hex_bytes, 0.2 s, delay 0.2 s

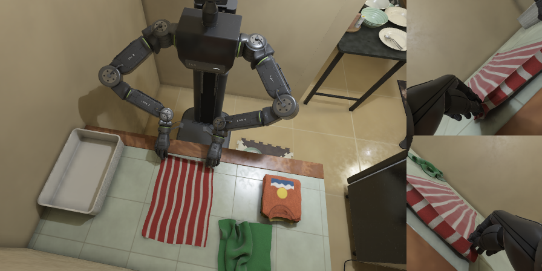R -162 1020 415, -4 89 -46, -8 -46 -88, 0, tips 5 45 102, 17 36 103, 1 48 108, -11 38 102, -23 40 92. L 49 1019 375, -13 89 -44, 25 46 85, 0, tips 14 -37 105, 19 -47 107, 5 -34 102, -11 -38 103, -24 -40 91. Base. Camera 1909, 2 89 46, 100 -2 0

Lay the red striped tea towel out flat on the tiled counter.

800800800800800800FFF80080080080080080080080080080080080080080080080080A808800800800FFF800800800800800800800800800800800800800800800800800800
